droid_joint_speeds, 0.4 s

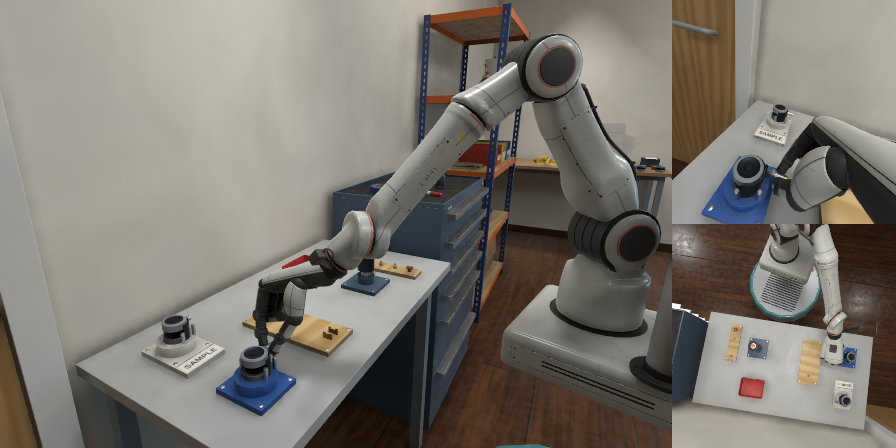R joints -47 26 113 74 -13 -24, 523 495 842, 1 38 -93, 99 13 7, 0, tips 23 53 176, 23 80 177, 9 64 88, -15 61 79, -31 60 72. Torso joints 463. Base. Camera -38 898 1282, 66 -70 -28, -73 -68 -1

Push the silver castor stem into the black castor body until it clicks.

[-0.03, 0.02, -0.04, 0.14, -0.02, -0.11, 1.00, 0.000, 0.000, 0.000, 0.000, 0.000, 0.000, 0.000, 0.000, 0.000, 0.000, 0.000, 0.000, 0.000, 0.000, 0.000, 0.000, 0.000, 0.000, 0.000]
